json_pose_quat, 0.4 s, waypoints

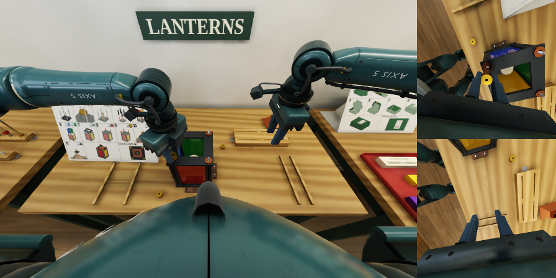R 399 -199 251, 0 0 -100, 100 0 0, 38. L 346 107 221, -1 2 -100, 86 -51 -2, 22. Base. Head 0 49. Camera 108 0 564, 66 0 -75, 0 -100 0
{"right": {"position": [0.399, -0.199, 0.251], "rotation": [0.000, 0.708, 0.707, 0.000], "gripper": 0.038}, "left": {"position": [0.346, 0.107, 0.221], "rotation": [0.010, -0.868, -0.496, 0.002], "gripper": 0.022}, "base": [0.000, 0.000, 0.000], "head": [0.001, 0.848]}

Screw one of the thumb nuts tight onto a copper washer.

{"left": {"position": [0.347, 0.111, 0.219], "gripper": 0.000}}
